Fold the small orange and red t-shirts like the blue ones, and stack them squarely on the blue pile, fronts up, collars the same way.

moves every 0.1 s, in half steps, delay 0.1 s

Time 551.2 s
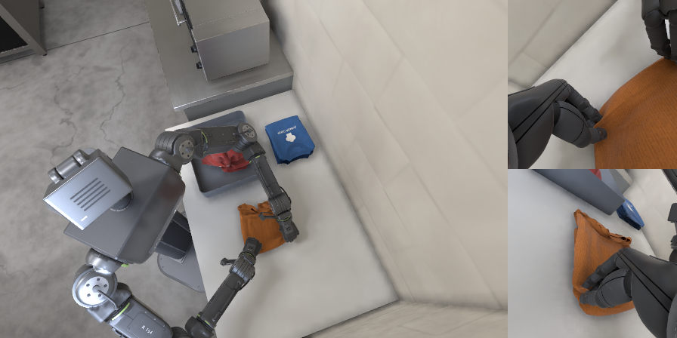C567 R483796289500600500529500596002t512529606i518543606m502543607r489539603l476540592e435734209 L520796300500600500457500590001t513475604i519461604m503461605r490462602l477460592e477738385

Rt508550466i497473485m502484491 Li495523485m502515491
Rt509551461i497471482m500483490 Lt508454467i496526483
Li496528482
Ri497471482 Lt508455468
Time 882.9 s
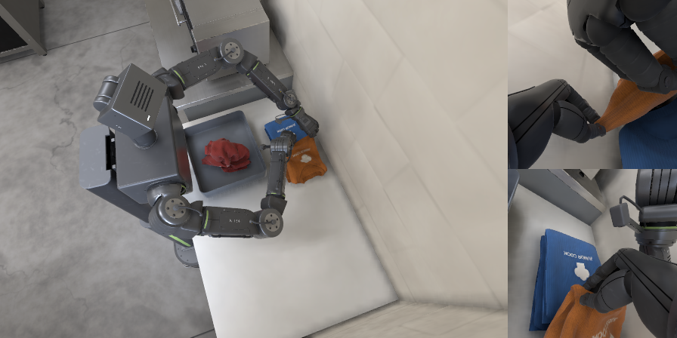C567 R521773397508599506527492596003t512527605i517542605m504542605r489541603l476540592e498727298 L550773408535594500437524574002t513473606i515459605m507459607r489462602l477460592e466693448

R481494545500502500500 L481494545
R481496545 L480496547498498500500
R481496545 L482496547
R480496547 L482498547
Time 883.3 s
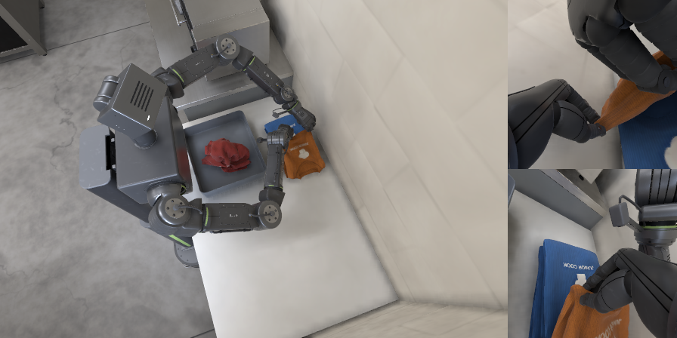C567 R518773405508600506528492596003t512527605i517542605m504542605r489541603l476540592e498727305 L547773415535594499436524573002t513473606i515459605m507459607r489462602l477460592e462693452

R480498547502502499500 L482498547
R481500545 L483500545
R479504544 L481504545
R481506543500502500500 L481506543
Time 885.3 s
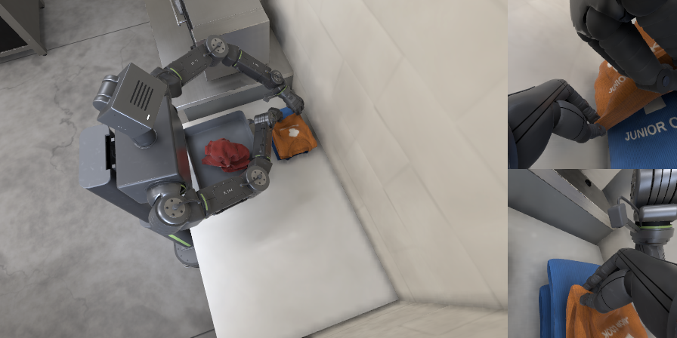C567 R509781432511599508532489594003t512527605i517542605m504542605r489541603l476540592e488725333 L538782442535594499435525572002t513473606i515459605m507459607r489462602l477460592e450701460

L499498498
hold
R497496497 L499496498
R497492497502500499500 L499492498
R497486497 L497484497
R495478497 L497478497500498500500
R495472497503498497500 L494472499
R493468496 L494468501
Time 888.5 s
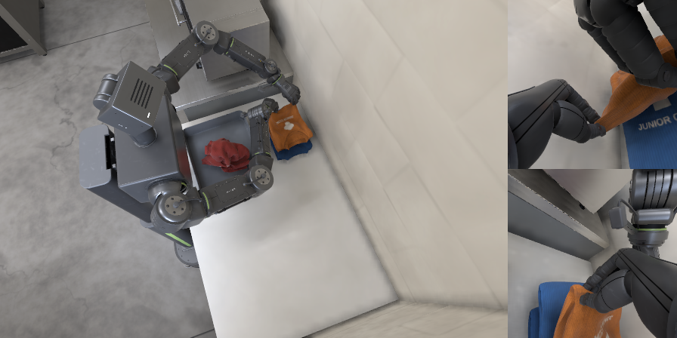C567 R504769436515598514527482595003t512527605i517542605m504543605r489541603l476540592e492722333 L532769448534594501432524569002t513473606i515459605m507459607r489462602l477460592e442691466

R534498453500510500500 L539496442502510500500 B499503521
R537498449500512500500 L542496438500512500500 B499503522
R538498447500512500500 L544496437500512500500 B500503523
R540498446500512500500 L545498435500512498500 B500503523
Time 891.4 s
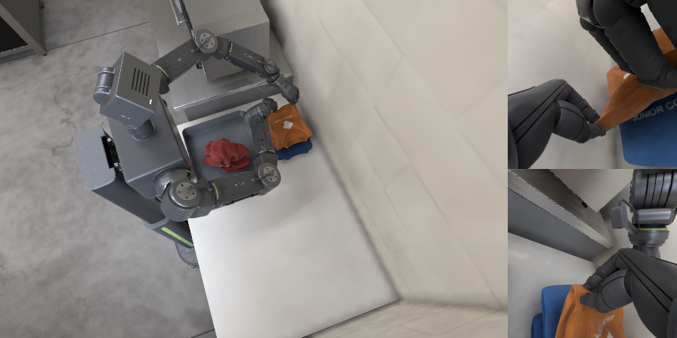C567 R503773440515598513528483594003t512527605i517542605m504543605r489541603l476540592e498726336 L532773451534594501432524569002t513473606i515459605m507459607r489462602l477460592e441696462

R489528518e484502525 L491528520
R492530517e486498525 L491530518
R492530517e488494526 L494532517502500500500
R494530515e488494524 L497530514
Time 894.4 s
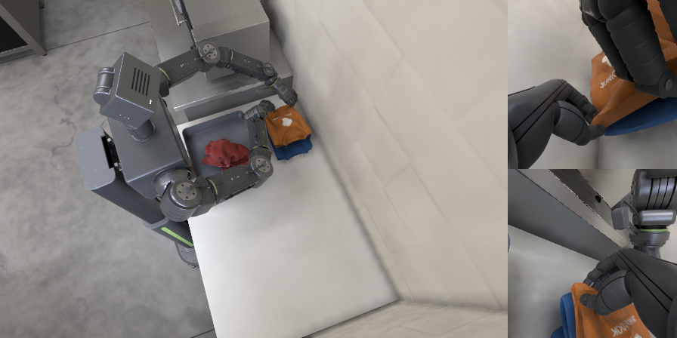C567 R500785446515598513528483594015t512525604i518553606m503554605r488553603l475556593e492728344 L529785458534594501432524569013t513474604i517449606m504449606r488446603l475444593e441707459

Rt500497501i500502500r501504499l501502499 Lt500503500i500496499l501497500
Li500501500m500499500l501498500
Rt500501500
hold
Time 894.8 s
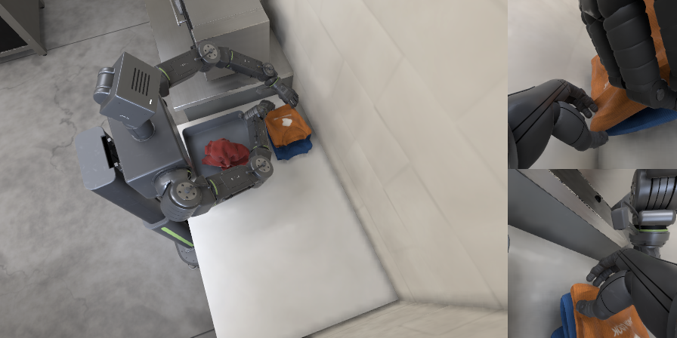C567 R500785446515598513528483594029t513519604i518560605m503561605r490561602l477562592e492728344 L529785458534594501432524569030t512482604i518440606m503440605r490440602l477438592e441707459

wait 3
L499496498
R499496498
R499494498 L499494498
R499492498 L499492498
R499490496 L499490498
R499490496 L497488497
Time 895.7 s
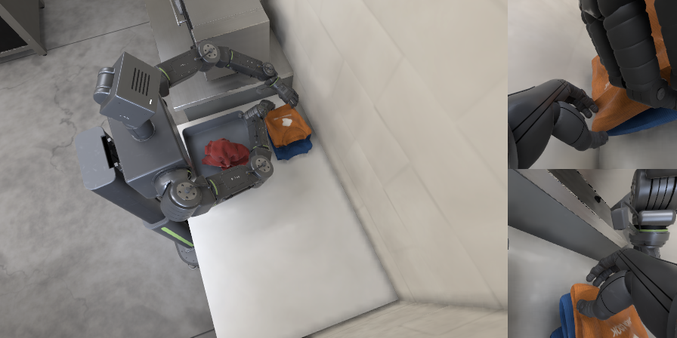C567 R500784446515598513528483594029t513519604i518560605m503561605r490561602l477562592e492728344 L530784458534594501432524569030t512482604i518440606m503440605r490440602l477438592e441706459

R499488496 L497486497
R499486498500498500500 L497484497
R499480498 L499480498
R499474498 L499472496
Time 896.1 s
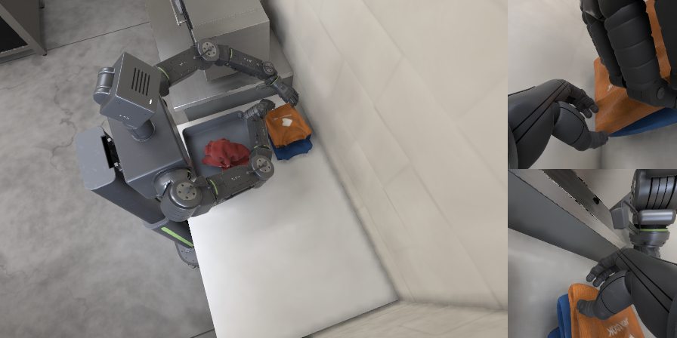C567 R500782446515598514528483594029t513519604i518560605m503561605r490561602l477562592e492727344 L529783458534594501432523569030t512482604i518440606m503440605r490440602l477438592e441705460

R499466498 L499464496
R499458498 L499458498
R499454498 L497456497
R499456498 L499456498
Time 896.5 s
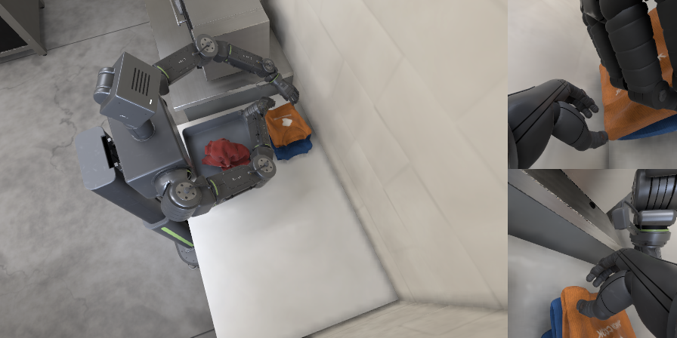C567 R500778446515598514527483595029t513519604i518560605m503561605r490561602l477562592e494726343 L530778458534594501432524569030t512482604i518440606m503440605r490440602l477438592e440701462

R499462496 L499460498
R499470496 L499470498
hold
L499490498
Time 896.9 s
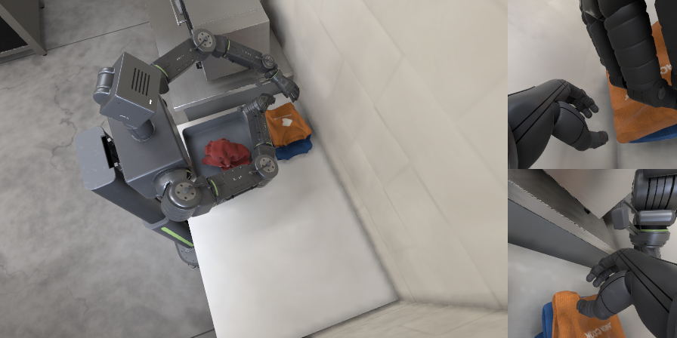C567 R500772445515598514527483595029t513519604i518560605m503561605r490561602l477562592e496724343 L529772458534594501432523569030t512482604i518440606m503440605r490440602l477438592e439696464

hold
hold
hold
R499498498
hold
L499496496
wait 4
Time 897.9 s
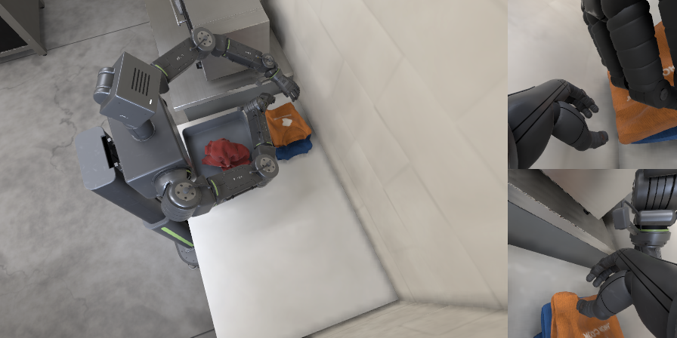C567 R500771446515598514527483595029t513519604i518560605m503561605r490561602l477562592e496723343 L530771458534594501432524569030t512482604i518440606m503440605r490440602l477438592e439696464

B492499498
B477497495
B460496492
B452495491
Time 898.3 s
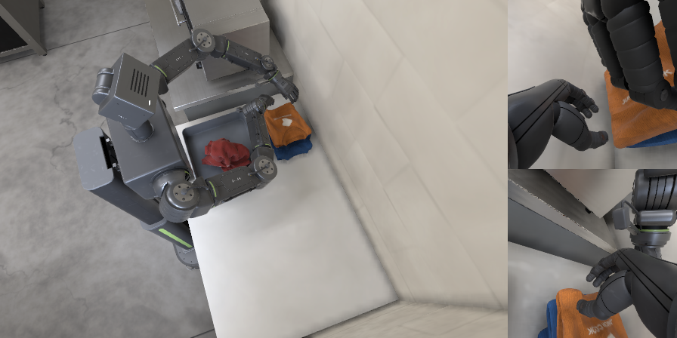C567 R498772443515598513528483594029t513519604i518560605m503561605r490561602l477562592e493723340 L527773454533594500433523570030t512482604i518440606m503440605r490440602l477438592e436695462

B452495491
B462496492
B479498495
hold
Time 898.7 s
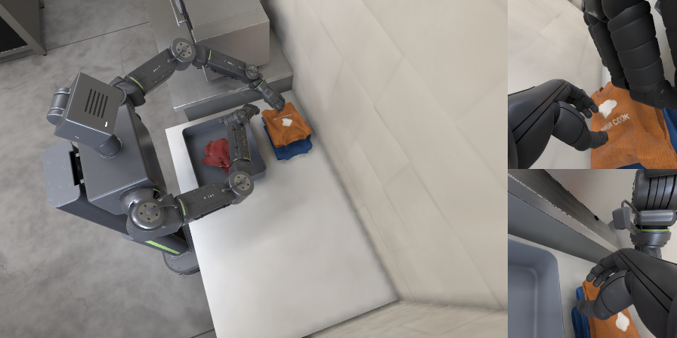C567 R481770429516598513530482594029t513519604i518560605m503561605r490561602l477562592e475723328 L511770440535594500435524572030t512482604i518440606m503440605r490440602l477438592e423696450

hold
hold
hold
hold
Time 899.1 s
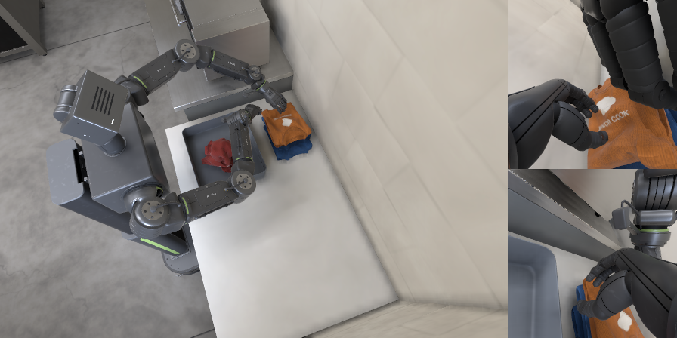C567 R484772431515598513531483594029t513519604i518560605m503561605r490561602l477562592e476723328 L514772442534594500434523572030t512482604i518440606m503440605r490440602l477438592e423696451

hold
hold
hold
L500500498
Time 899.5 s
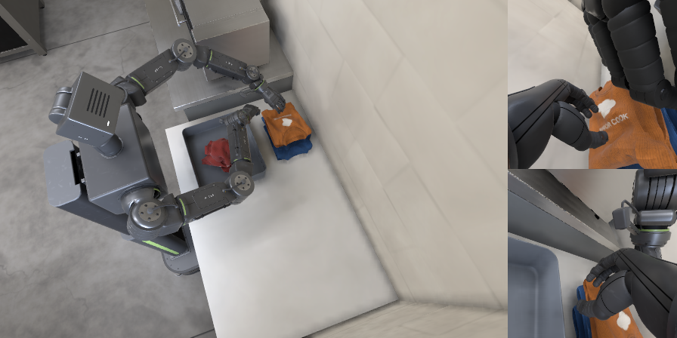C567 R483771430516598513530483594029t513519604i518560605m503561605r490561602l477562592e476723328 L513771441534594500434524572030t512482604i518440606m503440605r490440602l477438592e422696451

hold
hold
hold
hold
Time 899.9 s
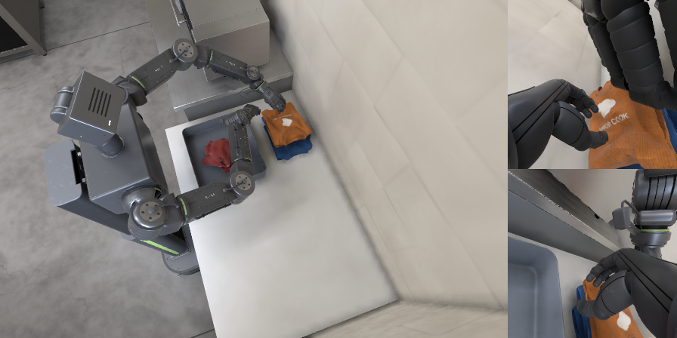C567 R483771430516598513530483594029t513519604i518560605m503561605r490561602l477562592e476723328 L513771441534594500434524572030t512482604i518440606m503440605r490440602l477438592e422695451

Le512494493
R499496494t500494500i500506500m500505500r500506500l500506500 L500498500500498500500t500504500i500495500m500495500r500495500l500495500
R499492487500500502500t500492500i500507500m500507500r500507500 L499494504498492501500t500510500i500490500m500490500r500489500l500489500
R500484475501498504500i500506500l500506500 L498492508495482503500t500515500i500485500m500485500r500485500l500485499
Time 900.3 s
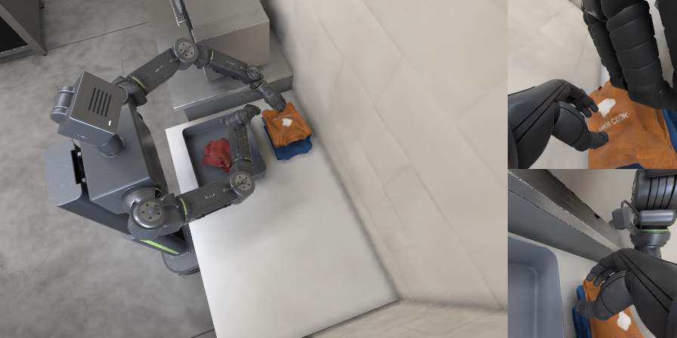C567 R483771430516598513531483594035t513516604i518563605m503563605r490564602l477565592e476723328 L513771441534594500434524571034t512484604i518437606m503437605r490437602l477435592e423695450

R499476463501496506500t500497500 L497488514492472506500t500517500i500483500m500483500r500483500l500485497
R500472451501496506500 L497488520492464508500t500518499i500483499m500483500r500483500l500487495
R499470444500496508500 L496488524490460508500t500514499m500486500r500489500l500491495
R500470440500496508500 L498488524490460508500i500493499r500492500
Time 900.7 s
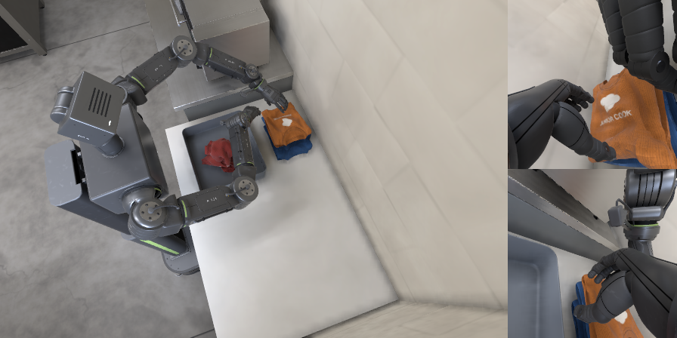C567 R483768425513598513530483594044t513511604i518567605m503568605r490568602l477569592e479723323 L513770444531595501424524560077t512505604i518416605m503416606r490415603l477417588e422692451

R501470436500496508500 L496492524490460508500
R500470434500496508500 L498492524490458508500l499497498
R498470434500496508500 L498496526490458508500
R498472432498496508500e525482438 L498496524490458508500t500501500
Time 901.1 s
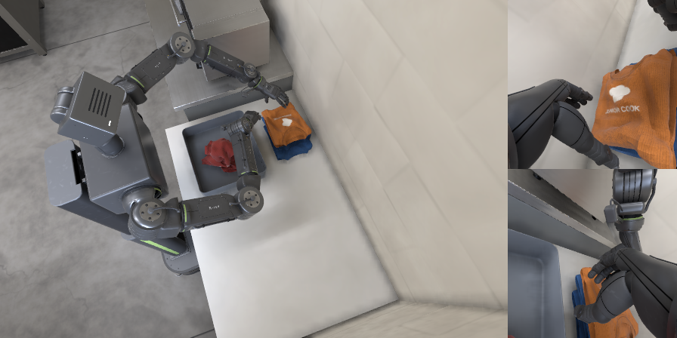C567 R483764416508599514528484595044t513511604i518567605m503568605r490568602l477569592e483722314 L513769448526596502412523540081t512510603i518413605m503411606r490410602l477415587e421689452

R497474429498494508500 L498498524490460508500
R497474427499494506500 L498498526490460508500
R496474425499494504500 L497500528488460507500
R497472421500494502500 L497502530488460507500
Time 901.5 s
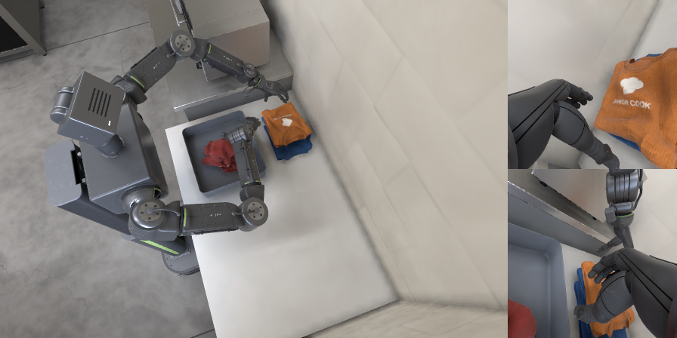C567 R483760405504599514526486595044t513511604i518567605m503568605r490568602l477569592e487720303 L512769453522598501404521519081t512511603i518413605m503410606r490410603l477415587e422686452

R497472419500494500500 L496506532488460507500
R495474420500494500500 L497508530488462505500
R495478429500494500500 L498510526490466506500
R495482437 L497510522493470504500
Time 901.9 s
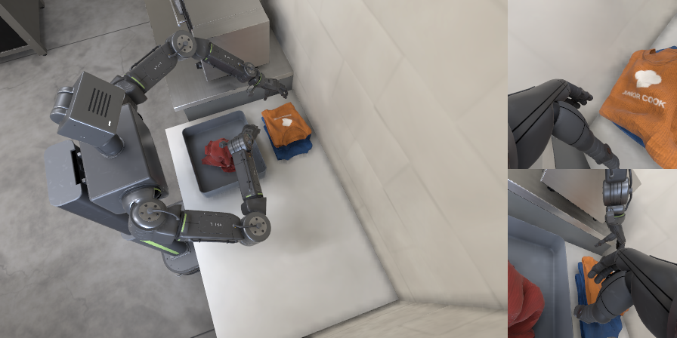C567 R482755392504599514523485596044t513511604i518567605m503568605r490568602l477569592e489717289 L512771458518598498402518494081t512511603i518413605m503410606r490410603l477415587e424685450

R495486443498496501500 L498510518493474504500
R495486437498494501500 L496514516490472506500
R493484426500494500500e499474430 L497518514490468506500
R492484416500492500500 L497526512488466505500e511524488
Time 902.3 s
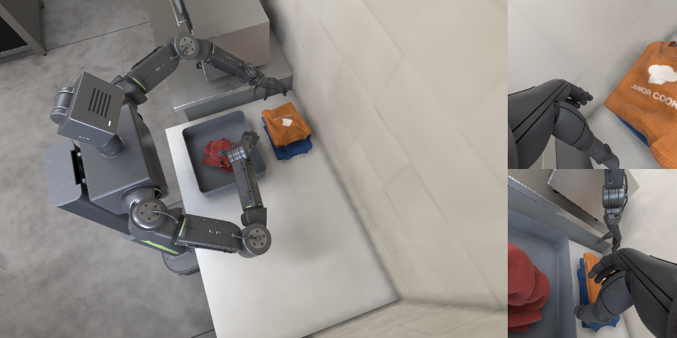C567 R482753382503599514520486597044t513511604i518567605m503568605r490568602l477569592e489715279 L512773461516599496403514479081t512511603i518413605m503410606r490410603l477415587e426685449

R491486409500490500500 L497534503490470506500e498550501
R489488409500488502500 L496550499491476504500e486574505
R489490411500486500500 L495566497491480502500e483592502
R488492423500488500500 L493566496494486501500e486588497
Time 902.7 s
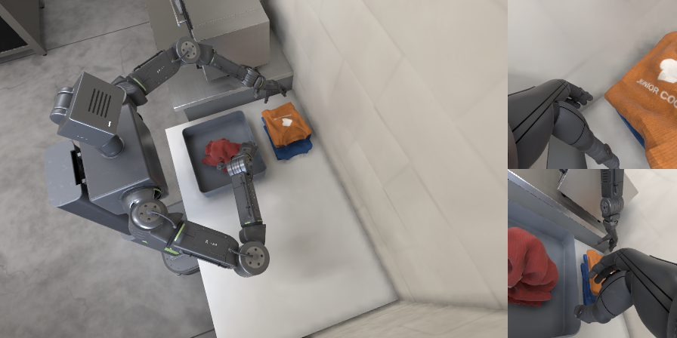C567 R481751370502599514516486598044t513511604i518567605m503568605r490568602l477569592e488711269 L512778461514599493407511465081t512511603i518413605m503410606r490410603l477415587e426690449

R490494440500490500500 L493558494496490499500
R493496461 L495538497499494498500
R495498480498496501500
R498500491
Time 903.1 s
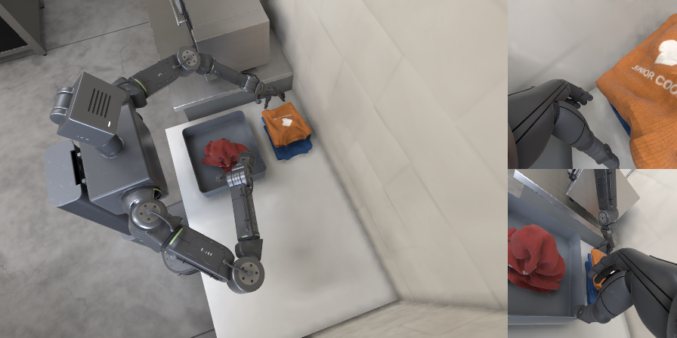C567 R480750361502599515511485598044t513511604i518567605m503568605r490568602l477569592e484707258 L512787461515599492409510460081t512511603i518413605m503410606r490410603l477415587e424702448

hold
hold
hold
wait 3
R498500501 L495498497
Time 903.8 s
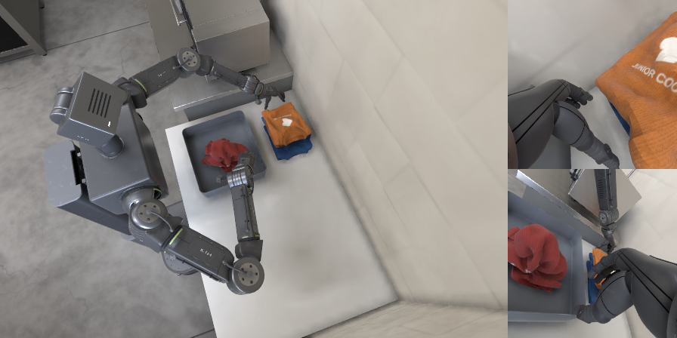C567 R480750360501599514510486599044t513511604i518567605m503568605r490568602l477569592e484706257 L512788461515598492409511460081t512511603i518413605m503410606r490410603l477415587e423703448

hold
hold
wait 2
L497502497500500502500
L499506496497502503500e520498486
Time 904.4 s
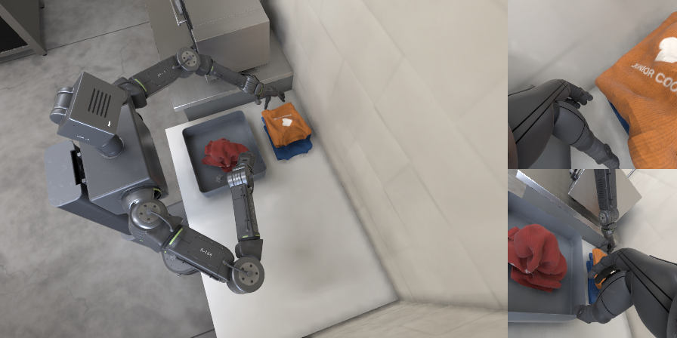C567 R480750361501599514510486599044t513511604i518567605m503568605r490568602l477569592e484707257 L511788461515598492409511460081t512511603i518413605m503410606r490410603l477415587e423703448

L500512492496504507500e521500480
L502514490496506509500e527506476
L502516490498506510500e522516477
L503516488498506510500e515526479
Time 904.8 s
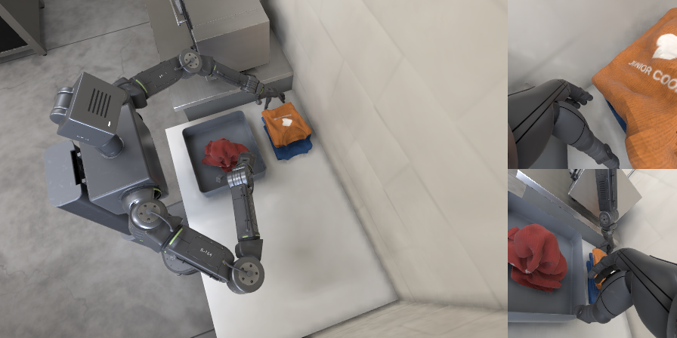C567 R480750361501599514510486599044t513511604i518567605m503568605r490568602l477569592e484707257 L512789461512599490408507461081t512511603i518413605m503410606r490410603l477415587e426703446

L500516490496504509500e509532482
L500512490496504509500
L501508488
L500504482
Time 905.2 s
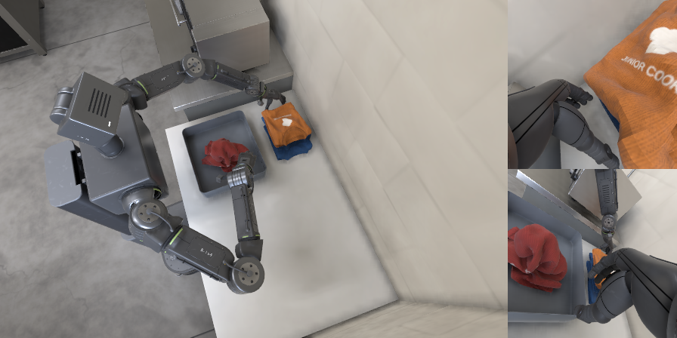C567 R480750361501599514510486599044t513511604i518567605m503568605r490568602l477569592e484707257 L512792459506599488407502463081t512511603i518413605m503410606r490410603l477415587e427707444

L503500478
L504498476
L504496476
L504496476i500498499e505502495
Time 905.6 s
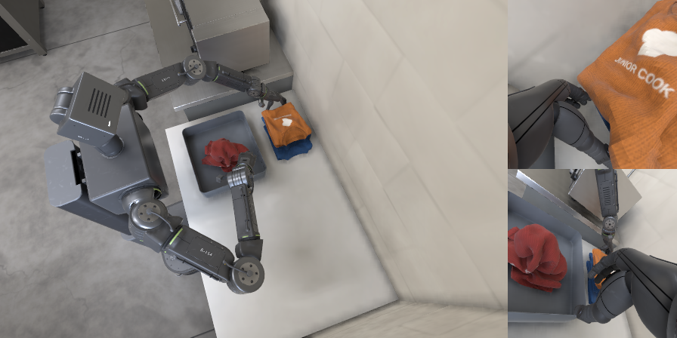C567 R480750361501599514510486599044t513511604i518567605m503568605r490568602l477569592e484707257 L513793457505599487407500464081t512511603i518413605m503410606r490410603l477415587e429707442

L504496476e503506497
L504498476i500497499
L504498476
L504498476i501496499
